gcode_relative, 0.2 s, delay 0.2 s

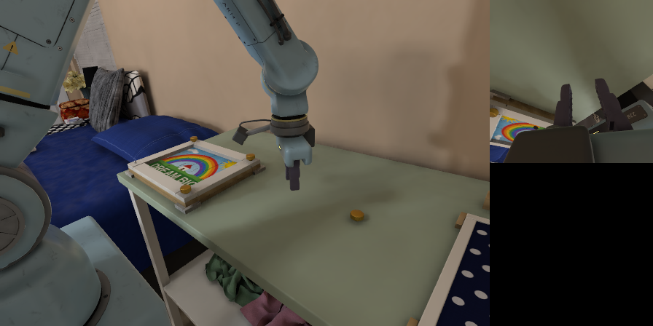R 482 -91 88, -1 0 -100, -66 -75 0, 31. Base. Camera 106 -381 341, 60 67 -42, 71 -70 -10

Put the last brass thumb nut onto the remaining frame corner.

G91 G1 X18.8 Y-33.8 Z-7.2 A-0.1 B-0.3 C13.0 S30.7
